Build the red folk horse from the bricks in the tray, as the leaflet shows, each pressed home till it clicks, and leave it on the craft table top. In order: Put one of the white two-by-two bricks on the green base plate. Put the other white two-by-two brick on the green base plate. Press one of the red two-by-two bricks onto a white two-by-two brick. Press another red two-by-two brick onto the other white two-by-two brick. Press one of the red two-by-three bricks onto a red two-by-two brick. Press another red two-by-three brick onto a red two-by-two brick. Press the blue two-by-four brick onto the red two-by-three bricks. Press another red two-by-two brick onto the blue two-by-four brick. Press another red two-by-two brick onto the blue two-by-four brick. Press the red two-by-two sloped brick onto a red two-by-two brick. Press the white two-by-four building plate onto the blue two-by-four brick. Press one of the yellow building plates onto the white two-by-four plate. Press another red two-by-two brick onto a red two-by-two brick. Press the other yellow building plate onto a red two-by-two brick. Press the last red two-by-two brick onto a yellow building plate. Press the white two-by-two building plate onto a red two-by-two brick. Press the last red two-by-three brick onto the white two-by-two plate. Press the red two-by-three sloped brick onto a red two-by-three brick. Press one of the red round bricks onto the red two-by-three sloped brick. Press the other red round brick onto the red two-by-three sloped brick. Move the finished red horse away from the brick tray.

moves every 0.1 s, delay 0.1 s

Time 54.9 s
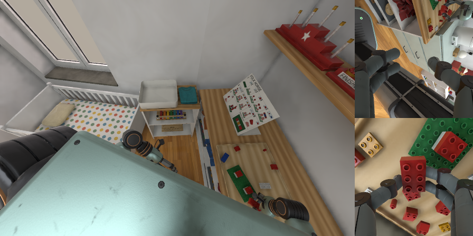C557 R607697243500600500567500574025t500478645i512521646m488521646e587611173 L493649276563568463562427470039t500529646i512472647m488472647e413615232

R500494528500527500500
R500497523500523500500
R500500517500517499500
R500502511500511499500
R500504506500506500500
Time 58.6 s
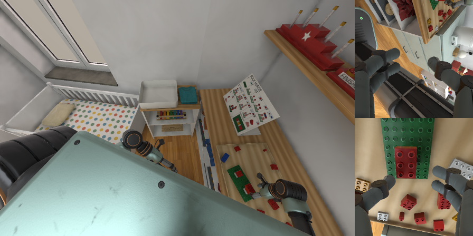C557 R615692254501600501588499548055t500463645i512536647m488535647e592613180 L493649276563568463562427470039t500529646i512472647m488472647e413615232

R548496485499476500500
R556507484499472500500
R559514484500471500500
R557519484500472500500
R548519485500475500500
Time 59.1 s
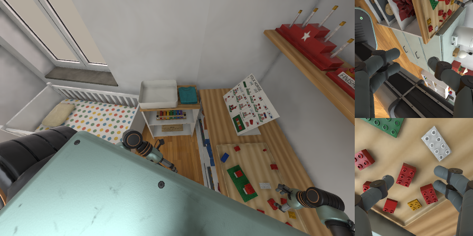C557 R644696245500600500554500584057t500462645i512536647m488537647e607604184 L493649276563568463562427470039t500529646i512472647m488472647e413615232

R539517488500479500500
R528514491500484499500
R518510494500489499500
R509505496499494499500
hold
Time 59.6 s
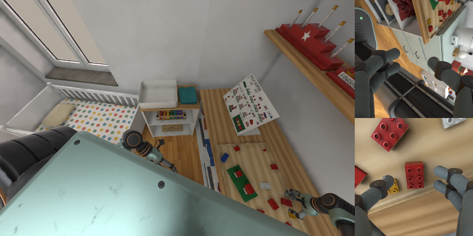C557 R659703241500600500531500595057t500462645i512536647m488537647e608607192 L493649276563568463562427470039t500529646i512472647m488472647e413615232

hold
hold
hold
R500509500t500504500i500496500m500496500
R500517501t500512500i500488500m500488500
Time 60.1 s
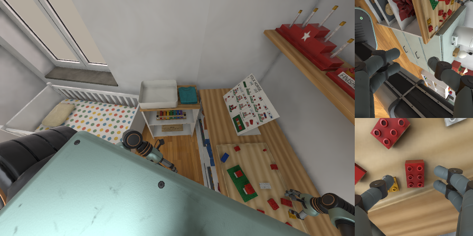C557 R659705241500600500530500595056t500463645i512536647m488536647e608608194 L493649276563568463562427470039t500529646i512472647m488472647e413615232

R499518501t500512500i500488500m500488500
R498515501t500512500i500487500m500488500
R499508500t500503499i500497499m500498499
Rt500511497i500491498m500492498
Rt500500501i500499500m500495500
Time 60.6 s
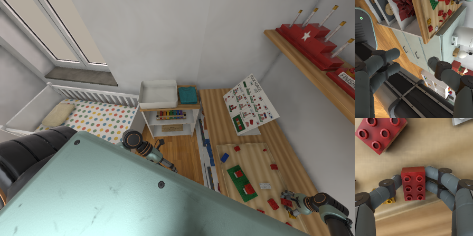C557 R659711241500600500531500595029t500477645i512523646m488523646e606611199 L493649276563568463562427470039t500529646i512472647m488472647e413615232

Rt500499500m500501500
Rt500510497i500492498m500494498
Rt500521491i500484494m500487495
Rt500526488i500480492m500481493
Rt500524489
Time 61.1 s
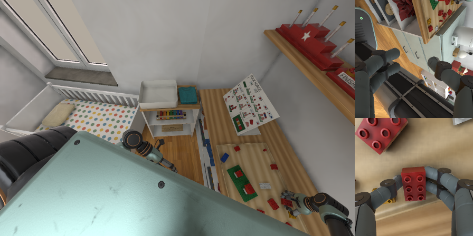C557 R659711241500600500531500595026t500479644i512521646m488522646e606611199 L493649276563568463562427470039t500529646i512472647m488472647e413615232

Rt500524490i500479493m500480494
Ri500479492
Rm500481493
hold
R498497500501501500500
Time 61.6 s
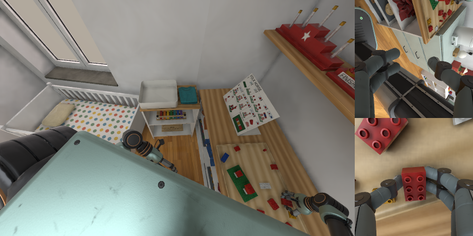C557 R659711241500600500531500595025t500479644i512521646m488522646e606611199 L493649276563568463562427470039t500529646i512472647m488472647e413615232

R494485504501503500500
R487473508500506500500
R477472512500509500500
R470476517500512500500
R462482523500516500500
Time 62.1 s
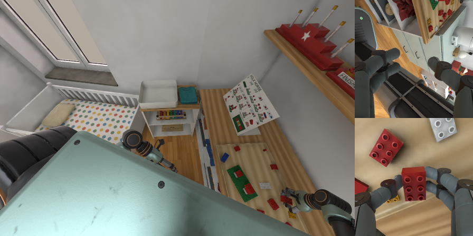C557 R650700247501600500543499590025t500479644i512521646m488522646e606608190 L493649276563568463562427470039t500529646i512472647m488472647e413615232

R456486527500519500500
R455488528500520501500
R455488528500520501500
R455489528500520500500
R453490529500521500500
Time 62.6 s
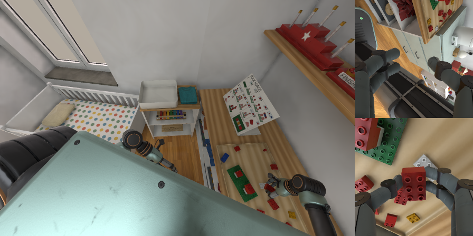C557 R626694262501600500573500568025t500479644i512521646m488522646e595616191 L493649276563568463562427470039t500529646i512472647m488472647e413615232

R454492528500520500500
R455494527500519500500
R460500524500518500500
R467505520500515501500
R475508515500510501500
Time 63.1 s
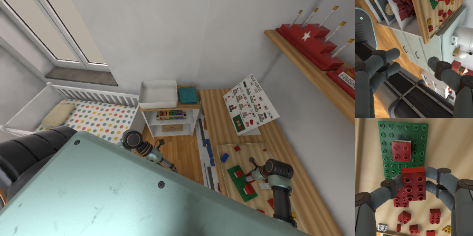C557 R604693276500600500592500540025t500479644i512521646m488522646e574627202 L493649276563568463562427470039t500529646i512472647m488472647e413615232

R483509510500507500500
R491510505
R497508501
R500505499500500500500
hold
